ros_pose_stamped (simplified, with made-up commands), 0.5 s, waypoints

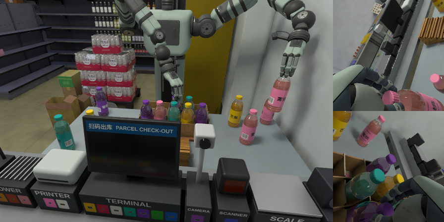R 429 87 104, 0 0 -100, 77 64 0, 20, tips 13 22 104, 17 53 105, 3 56 106, -10 49 102. L 488 481 252, 11 0 -99, -88 47 -10, 18, tips 13 -23 104, 18 -53 106, 3 -56 106, -10 -48 102. Base. Camera 1199 130 468, -86 -10 -49, -12 99 0
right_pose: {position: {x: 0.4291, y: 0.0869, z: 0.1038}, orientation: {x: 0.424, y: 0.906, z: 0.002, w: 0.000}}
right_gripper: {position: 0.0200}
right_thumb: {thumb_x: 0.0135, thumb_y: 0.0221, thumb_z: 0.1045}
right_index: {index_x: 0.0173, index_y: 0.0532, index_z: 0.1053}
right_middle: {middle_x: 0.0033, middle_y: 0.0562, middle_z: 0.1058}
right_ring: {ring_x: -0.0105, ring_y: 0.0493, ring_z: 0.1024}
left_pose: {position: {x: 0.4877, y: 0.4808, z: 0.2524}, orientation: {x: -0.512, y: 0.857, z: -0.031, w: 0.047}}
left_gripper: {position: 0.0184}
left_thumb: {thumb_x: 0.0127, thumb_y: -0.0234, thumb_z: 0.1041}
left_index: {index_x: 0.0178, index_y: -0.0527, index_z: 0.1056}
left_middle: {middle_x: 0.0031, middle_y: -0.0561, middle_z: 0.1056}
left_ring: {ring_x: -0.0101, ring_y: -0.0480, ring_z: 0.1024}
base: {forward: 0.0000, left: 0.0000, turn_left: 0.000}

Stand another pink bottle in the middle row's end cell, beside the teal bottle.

right_pose: {position: {x: 0.4292, y: 0.0858, z: 0.1126}, orientation: {x: 0.424, y: 0.906, z: 0.000, w: 0.000}}
right_gripper: {position: 0.0327}
right_thumb: {thumb_x: 0.0128, thumb_y: 0.0146, thumb_z: 0.1045}
right_index: {index_x: 0.0173, index_y: 0.0628, index_z: 0.1053}
right_middle: {middle_x: 0.0033, middle_y: 0.0634, middle_z: 0.1057}
right_ring: {ring_x: -0.0105, ring_y: 0.0586, ring_z: 0.1024}
left_pose: {position: {x: 0.4684, y: 0.4186, z: 0.2907}, orientation: {x: -0.381, y: 0.920, z: -0.049, w: 0.079}}
left_gripper: {position: 0.0034}
left_thumb: {thumb_x: 0.0139, thumb_y: -0.0386, thumb_z: 0.0996}
left_index: {index_x: 0.0175, index_y: -0.0421, index_z: 0.1015}
left_middle: {middle_x: 0.0035, middle_y: -0.0493, middle_z: 0.1028}
left_ring: {ring_x: -0.0101, ring_y: -0.0479, ring_z: 0.1024}
